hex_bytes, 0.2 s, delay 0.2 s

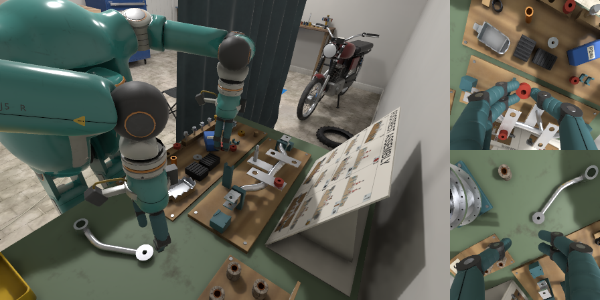R -92 377 273, 0 100 1, -51 0 86, 43, tips 0 -31 146, 12 29 146, -12 29 147. L 31 369 561, -1 100 0, 20 0 98, 15, tips 0 16 145, 12 -17 146, -12 -15 146. Base. Camera 1346, 5 57 82, 100 -9 0

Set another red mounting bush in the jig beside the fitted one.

800800800800800800A8780080080080080080080080080063081484D7F87FEACCFFA800800800800800800800800800800800800
